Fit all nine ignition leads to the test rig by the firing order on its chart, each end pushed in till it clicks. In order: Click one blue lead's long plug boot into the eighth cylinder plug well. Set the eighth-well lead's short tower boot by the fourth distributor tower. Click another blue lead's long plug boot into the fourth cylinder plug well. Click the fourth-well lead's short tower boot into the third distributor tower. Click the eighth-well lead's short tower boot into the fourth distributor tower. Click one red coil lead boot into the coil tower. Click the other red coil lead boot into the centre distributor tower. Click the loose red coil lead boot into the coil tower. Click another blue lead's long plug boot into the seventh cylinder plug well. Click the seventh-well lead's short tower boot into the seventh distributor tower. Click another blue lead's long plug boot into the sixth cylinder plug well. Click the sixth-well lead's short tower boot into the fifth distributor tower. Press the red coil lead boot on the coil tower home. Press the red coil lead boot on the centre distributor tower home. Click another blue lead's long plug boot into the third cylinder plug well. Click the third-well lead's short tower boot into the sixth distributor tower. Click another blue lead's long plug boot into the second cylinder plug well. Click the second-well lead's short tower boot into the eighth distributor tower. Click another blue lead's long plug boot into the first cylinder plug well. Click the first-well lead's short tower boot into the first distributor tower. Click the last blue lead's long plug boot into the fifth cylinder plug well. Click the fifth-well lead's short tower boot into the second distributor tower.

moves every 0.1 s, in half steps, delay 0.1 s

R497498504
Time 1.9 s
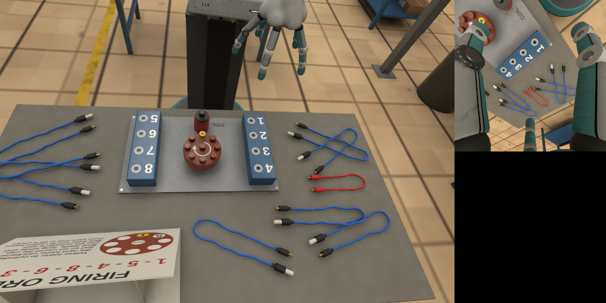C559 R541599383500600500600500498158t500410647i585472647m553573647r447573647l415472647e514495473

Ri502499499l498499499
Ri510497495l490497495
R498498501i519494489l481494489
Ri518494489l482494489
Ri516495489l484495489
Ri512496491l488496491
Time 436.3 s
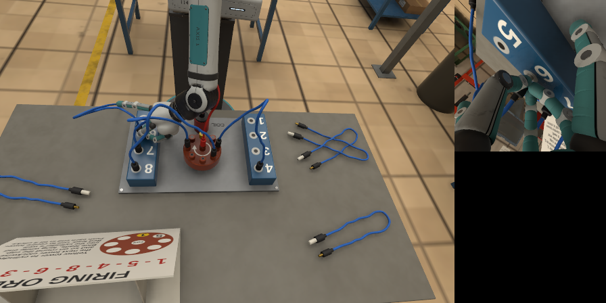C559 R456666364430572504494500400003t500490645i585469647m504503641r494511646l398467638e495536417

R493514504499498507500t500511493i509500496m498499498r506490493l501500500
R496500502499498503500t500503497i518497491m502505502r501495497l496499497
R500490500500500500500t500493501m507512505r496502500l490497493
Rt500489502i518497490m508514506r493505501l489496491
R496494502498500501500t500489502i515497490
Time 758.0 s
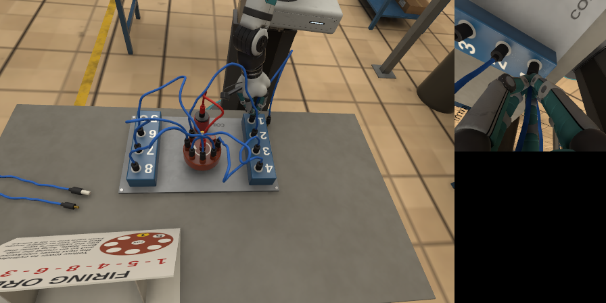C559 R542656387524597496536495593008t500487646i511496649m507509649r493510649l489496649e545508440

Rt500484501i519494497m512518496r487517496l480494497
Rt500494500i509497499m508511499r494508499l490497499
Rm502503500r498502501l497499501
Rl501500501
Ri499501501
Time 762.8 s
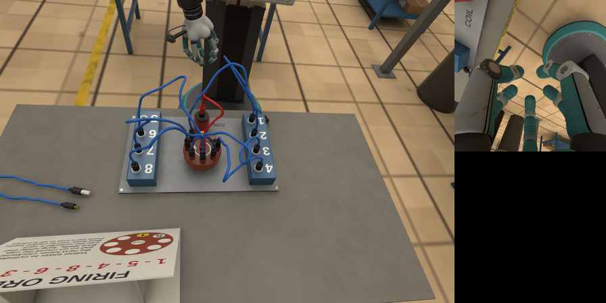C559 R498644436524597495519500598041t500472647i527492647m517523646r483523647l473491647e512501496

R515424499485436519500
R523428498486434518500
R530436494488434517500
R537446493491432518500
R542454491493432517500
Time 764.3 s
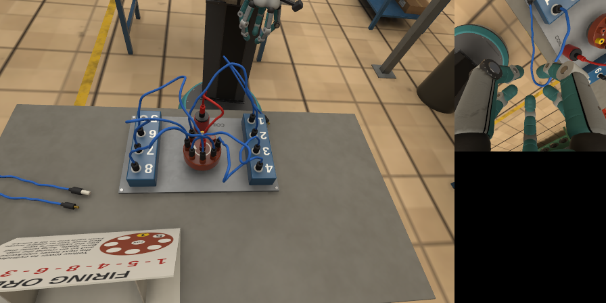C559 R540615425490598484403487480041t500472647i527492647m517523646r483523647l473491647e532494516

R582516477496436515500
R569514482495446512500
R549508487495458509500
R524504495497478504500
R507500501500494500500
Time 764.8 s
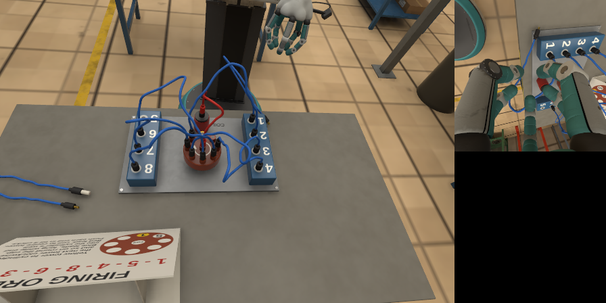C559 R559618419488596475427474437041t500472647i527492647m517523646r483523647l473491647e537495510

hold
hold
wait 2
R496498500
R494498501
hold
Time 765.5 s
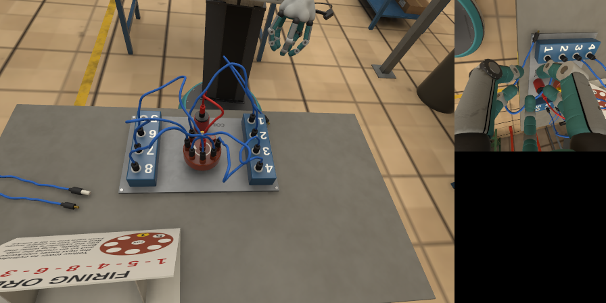C559 R559618419488596475427474436041t500472647i527492647m517523646r483523647l473491647e537495510

hold
hold
R502522499497490495500t500503500i496501500m498498500r502497500l504502500
R506548495495480489500t500505500i494502500m497496500r503496500l505502500
R507564492492474488500t500505500r503496500l505502500
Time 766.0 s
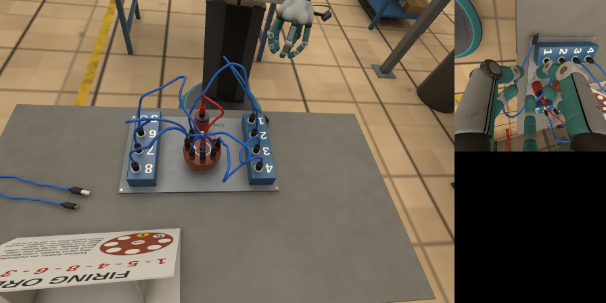C559 R560624419494596473431476431036t500474647i524492647m515521646r485521647l476492647e538496507

R505570488488472488500t500502500i498500499m499498500r501499500l501500499
R501580488484470490500t500506497i490503495m495493496r506493496l510503495
R498584487483468493500t500501500i499500500m500499500r501499500l501500500
R494582487479472494500t500503499i496501499m498497499r503497499l504501499
R489580487478474495500t500507497i490503495m494492495r506491495l509503495
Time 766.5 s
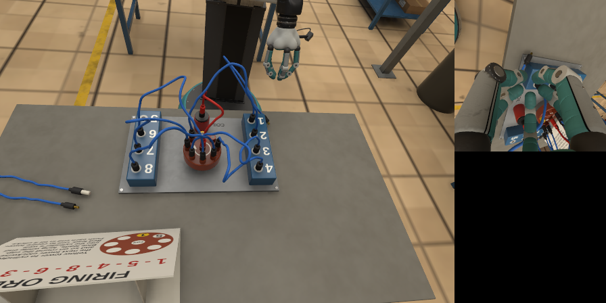C559 R561643415509592462448472419025t500479646i518494645m512517645r488516645l482494645e540500495

R487574486479476497500t500499501i503499501m500501501r499501501l498499501
R483568488478480500500
R480560490477484502500l493498504
R479554488478486506500
R480546490481490507500m501501501
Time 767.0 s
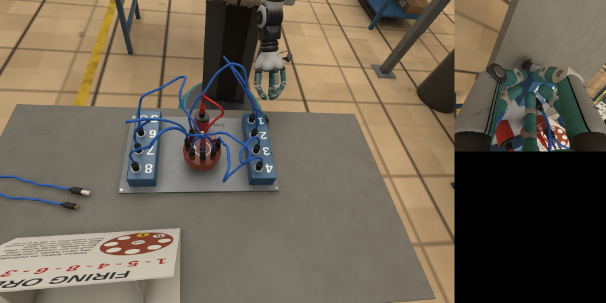C559 R557664410517582446466453418027t500478647i520493646m512517646r488517646l480493646e540515472

R483536493483492506500
R488520499
hold
hold
hold
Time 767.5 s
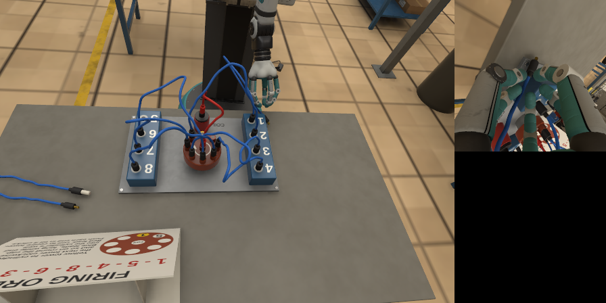C559 R555669409517578440470446421028t500478647i520493646m513518647r487517646l480493647e540520467

hold
hold
R500498500
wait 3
R499508494
R501518484500502500500
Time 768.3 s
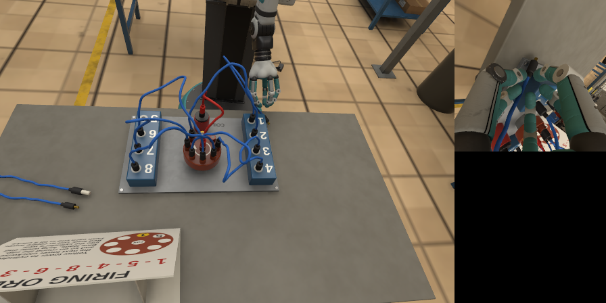C559 R555669408517578440470446421028t500478647i520493646m513518647r487517646l480493647e541521466

R501520484500504500500
R503516488498504501500
R502514490
R501514493500502500500
R499514494
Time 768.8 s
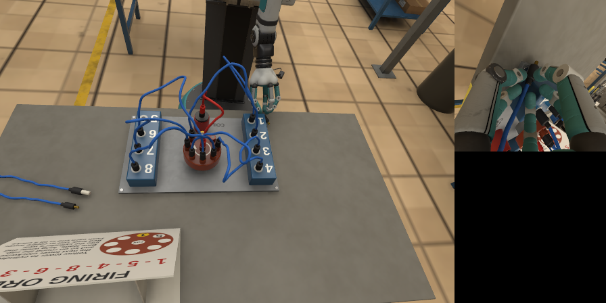C559 R556675404515578440468446422028t500478647i520493646m513518647r487517646l480493647e542526462

R499510494500502500500
R498506496
hold
Rr500502501
hold
Rr500503501
Rt500502500i499501500m499498500r501501501l502501500
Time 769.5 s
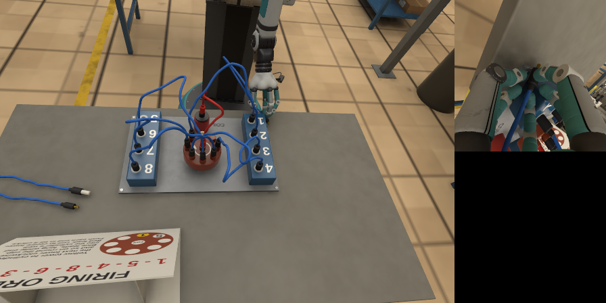C559 R556677403514578440467446422027t500478647i520493646m513518647r487516646l480493647e543528460

Rt500505500i496502500m497496500r503498501l505502500
Rt500505500m497495500
Rt500505500i495501500m497495500r504497500l505502500
Rt500505500i495501500m496495500r504496500l505502500
Rt500505500i495501500m496495500r504496500l505501500
Rt500505500i497501500m499499500r504495500l506502500
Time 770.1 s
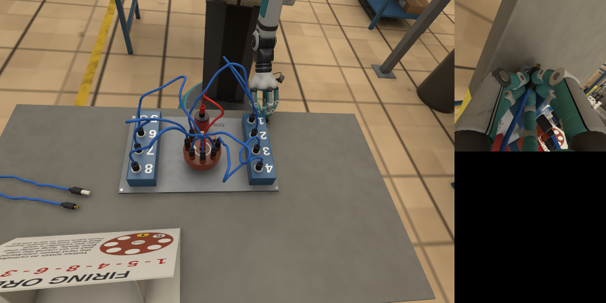C559 R556677402514578440467446422014t500486647i515495647m509512648r491512647l486496647e543528460

Rt500502499i498501499m498497498r502497498l503501498
Rt500510495i487505493m491487492r509488492l514505492
Rt500516490i477508485m484479484r514480484l523508484
Ri478507486m486481486r513481486l522507486
Rt500515491i477507485m485480484r514480484l523508484
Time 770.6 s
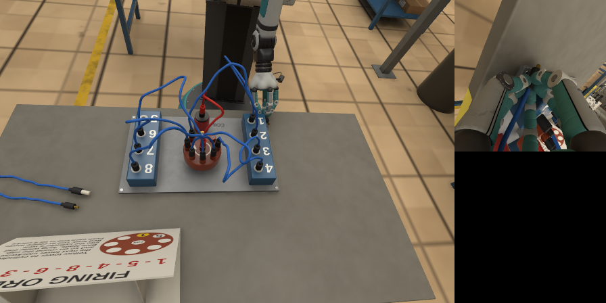C559 R556676402515578439467446422006t500490646i513496647m507510647r493510647l489495647e543528461

Rt500516490i475508483m485479483r515479482l524509482
Rt500518488i473508480m484477480r516477480l526510480
R497500504
hold
Ri473508481
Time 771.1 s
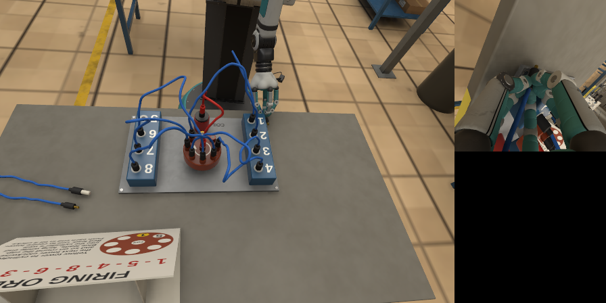C559 R557676402515578439467446422005t500491646i513496646m506509646r493510647l489496647e543528461

R496496506
R496494506
R496490506
R495488509
R495492507500502500500
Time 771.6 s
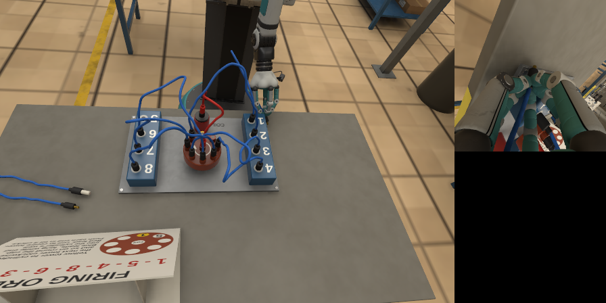C559 R557675403515578439467446422004t500491646i511497646m505509646r494510647l490496646e543526462

hold
hold
hold
hold
hold
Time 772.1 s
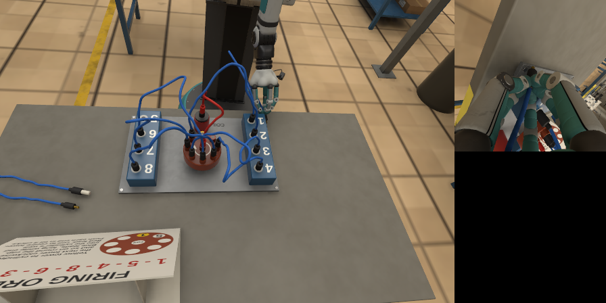C559 R556674404515578439467446423004t500491645i511497646m505509646r494510647l490496646e543526462

R499488507
R502478513
R503474516
R503472516502498499500
R501464511510492502500
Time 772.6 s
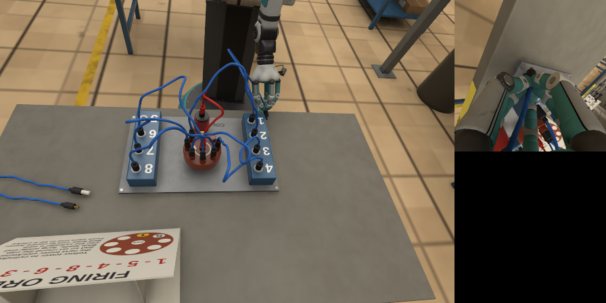C559 R557669406515578440467447422004t500491645i510497646m505509646r494510646l490496646e543521466

R499456507518486505500
R499446507522482514500
R497438508525478523500
R496434506523476529500
R498434505521478530500
